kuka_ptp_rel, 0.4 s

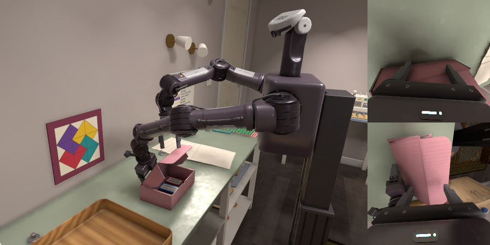R joints 105 4 -111 68 -71 38 76, 524 37 1059, -24 20 -95, -96 13 26, 77. L joints 82 10 -117 47 -49 32 -51, 620 40 875, -7 -39 -92, -12 -91 39, 90. Torso joints 813. Base. Camera 137 983 1517, 31 -90 -32, -94 -34 4

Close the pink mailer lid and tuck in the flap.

R: PTP_REL {A1 -4.03, A2 4.64, A3 2.72, A4 11.59, A5 3.86, A6 -11.48, A7 7.29}
L: PTP_REL {A1 -0.03, A2 0.06, A3 0.11, A4 0.00, A5 -0.07, A6 -0.09, A7 -0.07}
